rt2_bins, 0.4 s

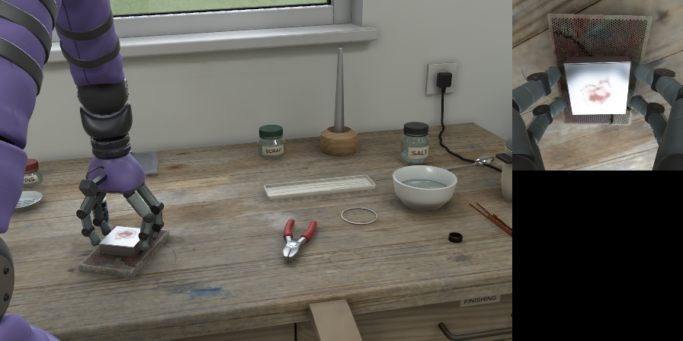R 387 334 36, 0 0 -100, -54 84 0, 73, tips 18 -44 147, 18 45 146, -18 45 146, -18 -44 147. Camera 12 -421 474, 62 69 -38, 73 -68 -4

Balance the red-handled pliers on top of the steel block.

0 149 113 156 128 128 128 104 128 128 128 128 128 128 128 128 128 128 128 128
